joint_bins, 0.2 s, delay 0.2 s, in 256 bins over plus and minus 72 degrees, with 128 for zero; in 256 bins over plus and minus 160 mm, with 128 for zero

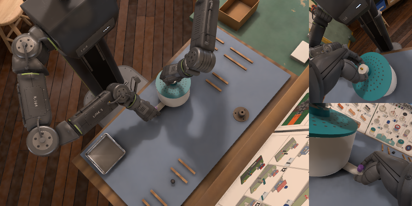R joints 76 40 -103 127 27 -66 110, 440 -28 879, 0 34 -94, 100 -1 0, 9, tips 14 24 104, 14 54 105, 6 37 53, -9 36 47, -18 35 42. L joints 105 31 -110 90 140 -80 -98, 442 79 1002, 0 0 -100, 83 56 0, 25, tips 12 -18 104, 20 -56 106, 5 -55 106, -8 -35 48, -18 -35 43. Torso joints 713. Base. Camera 775 -229 1904, -33 20 -92, 72 69 -11

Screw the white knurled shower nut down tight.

128 128 128 128 128 128 128 0 128 128 128 128 128 128 128 128 128 128 128 128 128 128 128 132 137 124 140 126 149 153 128 128 131 128 128 120 127 128 120 127 128 128 129 128 128 129 129 128 128 128
